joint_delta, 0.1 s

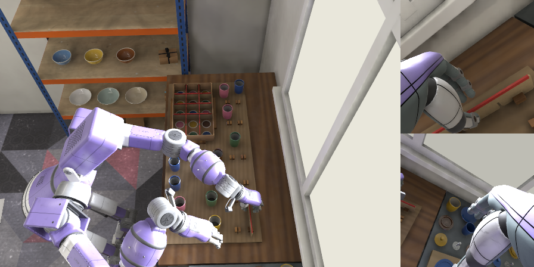R joints 131 43 -62 98 -107 101 -131, 555 -174 357, 0 0 -100, 100 0 0, 96, tips 15 -12 123, 21 106 124, 4 106 125, -13 107 122. L joints 108 10 -75 52 43 -70 54, 725 58 79, 0 0 -100, -99 -16 0, 24, tips 15 -27 124, 24 -66 125, 6 -67 126, -10 -40 66. Torso joints 385. Base. Camera 632 -547 1506, -10 55 -83, 99 15 -2

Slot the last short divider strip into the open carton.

L499503500504499500503499t500499500i500500500m500502500r500500500 B500500500
